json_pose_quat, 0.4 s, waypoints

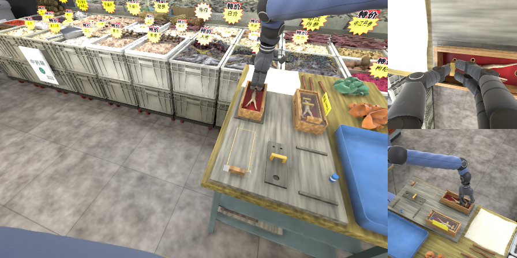R 928 209 82, 17 4 -99, -96 -22 -17, 7, tips 0 -15 177, 15 15 178, -15 15 178. Base. Camera 126 44 521, 60 40 -69, 55 -84 0
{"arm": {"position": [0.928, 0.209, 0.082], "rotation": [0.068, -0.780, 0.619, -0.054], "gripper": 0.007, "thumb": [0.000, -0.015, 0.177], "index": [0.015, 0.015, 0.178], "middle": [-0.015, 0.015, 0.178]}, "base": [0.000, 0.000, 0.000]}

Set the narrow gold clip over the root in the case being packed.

{"arm": {"position": [0.928, 0.209, 0.073], "gripper": 0.000, "thumb": [0.000, -0.008, 0.174], "index": [0.015, 0.009, 0.176], "middle": [-0.015, 0.009, 0.176]}, "base": [0.000, 0.001, 0.000]}
